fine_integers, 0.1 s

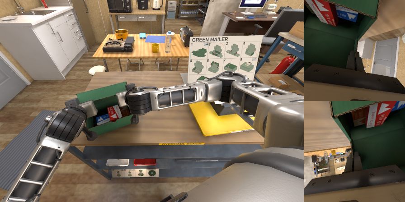R 508 -95 979, 84 -1 -54, 2 100 1, 2. L 507 97 979, 84 2 -54, -4 100 -2, 2. Base. Head -24 47. Camera 113 -32 1337, 62 -28 -73, -41 -91 0
50801,-9467,97922,343,21372,-4,222,50661,9717,97866,-502,21399,35,221,0,0,0,-4177,8191

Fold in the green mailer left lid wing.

49686,-9557,96652,308,19768,-22,0,49676,9674,96693,-468,19760,32,0,-10,-2,0,-4173,8191
